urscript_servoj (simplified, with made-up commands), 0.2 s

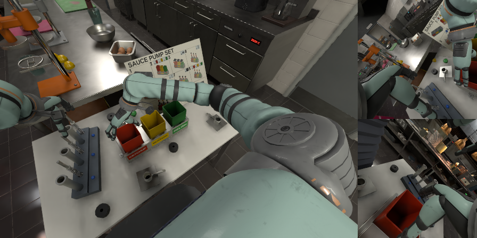R joints 50 39 -48 94 107 -81 -16, 443 -64 157, -1 -1 -100, 0 100 -1, 81, tips 13 -17 100, 17 92 103, 3 93 103. L joints 71 47 -56 114 83 -98 88, 477 65 295, 0 0 -100, -94 34 0, 81, tips 13 10 103, 18 -89 104, 3 -90 105. Torso joints 334. Base. Head -36 51. Camera 78 -45 656, 47 -37 -80, -59 -81 3
right: servoj([0.8733, 0.6734, -0.8392, 1.6450, 1.8597, -1.4093, -0.2812])
right: rq_move(0)
right: set_thumb([0.013, -0.017, 0.100])
right: set_index([0.017, 0.092, 0.103])
right: set_middle([0.003, 0.093, 0.103])
left: servoj([1.2359, 0.8161, -0.9774, 1.9975, 1.4465, -1.7055, 1.5370])
left: rq_move(0)
left: set_thumb([0.013, 0.010, 0.103])
left: set_index([0.018, -0.089, 0.104])
left: set_middle([0.003, -0.090, 0.105])
set_torso([0.334])
set_base([0.000, 0.000, 0.0000])
set_head([-0.6267, 0.8904])

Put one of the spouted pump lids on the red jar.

right: servoj([0.8746, 0.6749, -0.8388, 1.6465, 1.8622, -1.4105, -0.2798])
right: set_thumb([0.013, -0.015, 0.100])
right: set_index([0.018, 0.094, 0.101])
right: set_middle([0.003, 0.094, 0.103])
